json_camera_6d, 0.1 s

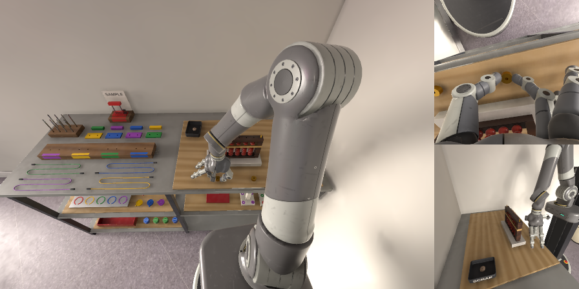R 3 162 831, 0 66 75, -97 -20 17, 21, tips 0 -23 176, 30 118 162, 0 21 177, -30 117 164. Base. Camera 773, 0 -65 -76
{"arm": {"position": [0.003, 0.162, 0.831], "rotation": [-0.262, 0.728, -0.634, -0.965, -0.197, 0.172], "gripper": 0.021, "thumb": [0.000, -0.023, 0.176], "index": [0.030, 0.118, 0.162], "middle": [0.000, 0.021, 0.177], "ring": [-0.030, 0.117, 0.164]}, "base": [0.000, 0.000, 0.000]}

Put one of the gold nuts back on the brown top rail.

{"arm": {"position": [0.002, 0.144, 0.814], "rotation": [-0.224, 0.735, -0.640, -0.975, -0.168, 0.147], "gripper": 0.005, "thumb": [0.000, -0.016, 0.173], "index": [0.030, 0.110, 0.168], "middle": [0.000, 0.011, 0.174], "ring": [-0.030, 0.109, 0.169]}, "base": [0.000, 0.000, 0.000]}
